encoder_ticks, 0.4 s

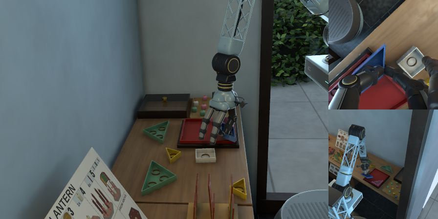R joints -4 37 12 126 -20 16 -7, 569 137 883, 4 4 -100, 78 62 6, 0, tips 0 -10 175, 30 95 176, 0 10 177, -30 95 176. Torso joints 569. Base. Camera 762 1536 1551, 3 -93 -37, -100 0 -6
2002,2470,2182,3479,1825,2227,1973,0,0,-10,175,30,95,176,0,10,177,-30,95,176,569,0,0,2048

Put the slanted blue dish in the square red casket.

2081,2459,2182,3507,1811,2216,1921,0,0,8,165,30,94,176,0,-18,161,-30,94,176,569,0,0,2048
